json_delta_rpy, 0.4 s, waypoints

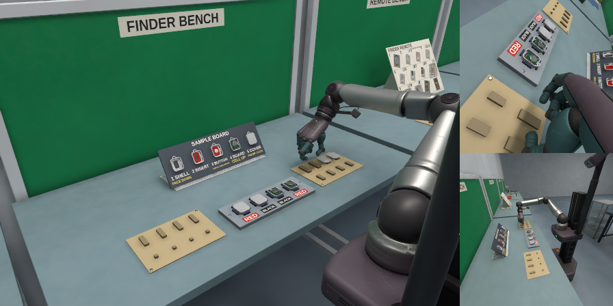R 480 -176 49, 0 1 -100, 0 100 1, 28, tips 16 17 107, 16 77 108, 6 44 74, -10 40 66, -21 39 59. Base. Camera -222 682 625, 72 -53 -46, -60 -80 -1

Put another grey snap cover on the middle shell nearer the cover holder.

{"arm": {"position": {"x": 12.3, "y": -81.3, "z": -23.8}, "rotation": {"roll": -0.4, "pitch": 0.1, "yaw": 0.0}, "thumb": {"thumb_x": -0.5, "thumb_y": 0.2, "thumb_z": -0.1}, "index": {"index_x": 0.1, "index_y": -0.8, "index_z": -0.1}, "middle": {"middle_x": 0.0, "middle_y": 0.2, "middle_z": -0.3}, "ring": {"ring_x": 0.0, "ring_y": -0.1, "ring_z": 0.0}, "little": {"little_x": 0.2, "little_y": 0.0, "little_z": 0.1}}, "base": {"forward": 0.0, "left": 0.2, "turn_left": 0.0}}
